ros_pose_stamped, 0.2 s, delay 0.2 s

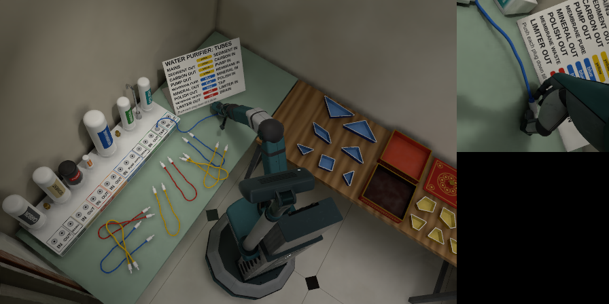R 644 23 0, 14 -28 -95, 91 42 1, 16, tips 17 25 106, 17 68 107, 6 43 74. Base. Camera -260 534 1580, 38 -26 -89, -37 -92 11
pose: {position: {x: 0.6436, y: 0.0230, z: 0.0004}, orientation: {x: 0.533, y: 0.831, z: -0.081, w: 0.137}}
gripper: {position: 0.0161}
thumb: {thumb_x: 0.0166, thumb_y: 0.0248, thumb_z: 0.1065}
index: {index_x: 0.0171, index_y: 0.0684, index_z: 0.1074}
middle: {middle_x: 0.0065, middle_y: 0.0433, middle_z: 0.0740}
base: {forward: 0.0000, left: 0.0000, turn_left: 0.000}

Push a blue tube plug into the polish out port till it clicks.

pose: {position: {x: 0.6431, y: 0.0224, z: 0.0006}, orientation: {x: 0.533, y: 0.831, z: -0.080, w: 0.137}}
gripper: {position: 0.0088}
thumb: {thumb_x: 0.0176, thumb_y: 0.0298, thumb_z: 0.1065}
index: {index_x: 0.0181, index_y: 0.0633, index_z: 0.1075}
middle: {middle_x: 0.0065, middle_y: 0.0434, middle_z: 0.0737}
